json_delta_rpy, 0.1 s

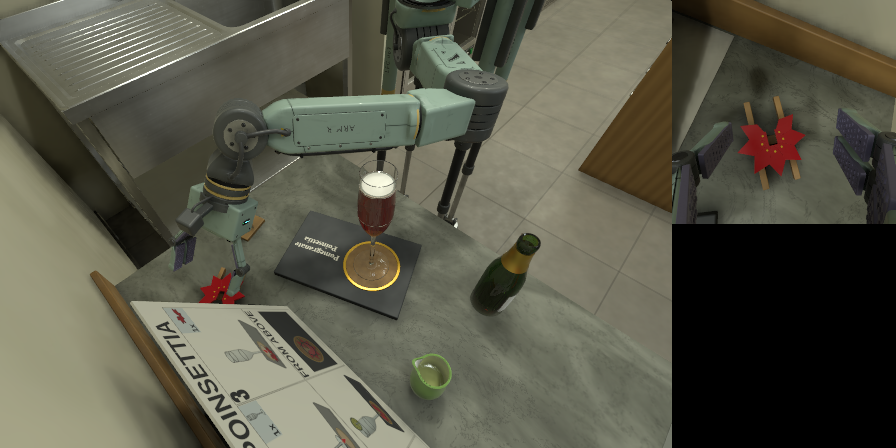R 929 4 945, 56 -5 -83, 17 -97 17, 89. Base. Camera 1016 352 1434, -47 -38 -80, -59 80 -4

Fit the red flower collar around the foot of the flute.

{"arm": {"position": {"x": -4.5, "y": 0.8, "z": -1.4}, "rotation": {"roll": 0.2, "pitch": -3.2, "yaw": -2.7}, "grip": 0.71}}
